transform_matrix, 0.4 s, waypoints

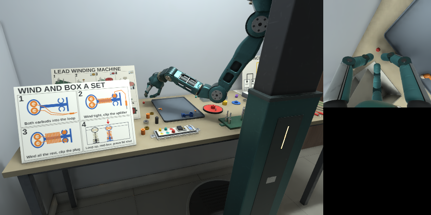R 466 401 69, 38 40 -83, -88 -13 -46, 22, tips 0 -19 153, 17 10 152, -16 9 153. Base. Camera -637 615 468, 88 -24 -40, -26 -97 1
matrix: 0.291 -0.877 0.383 0.466 -0.909 -0.129 0.395 0.401 -0.297 -0.463 -0.835 0.069; gripper: 0.022; thumb: 0.000 -0.019 0.153; index: 0.017 0.010 0.152; middle: -0.016 0.009 0.153
base: 0.000 0.000 0.000

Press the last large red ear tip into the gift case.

matrix: 0.244 -0.951 0.190 0.481 -0.959 -0.208 0.193 0.419 -0.144 -0.230 -0.963 0.055; middle: -0.016 0.010 0.153
